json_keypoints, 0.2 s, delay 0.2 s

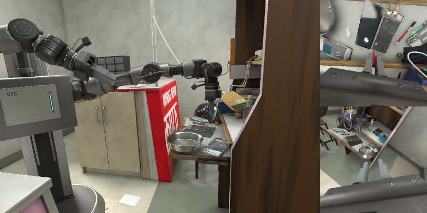R 514 266 299, 34 79 -51, 87 -6 49, 28. L 532 738 99, 1 1 -100, -57 82 0, 9. Camera 1148 75 337, -84 50 -21, 52 85 -5
{"right": {"points": [472.6, 171.3, 360.5, 492.9, 267.2, 287.3, 535.0, 264.1, 310.8]}, "left": {"points": [531.6, 737.3, 218.7, 524.2, 750.1, 98.8, 540.6, 726.7, 98.7]}}

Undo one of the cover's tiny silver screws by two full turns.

{"right": {"points": [473.9, 172.8, 359.9, 494.1, 268.6, 286.4, 536.2, 265.5, 309.9]}, "left": {"points": [532.3, 738.8, 210.4, 523.7, 743.6, 90.4, 541.5, 733.7, 90.5]}}
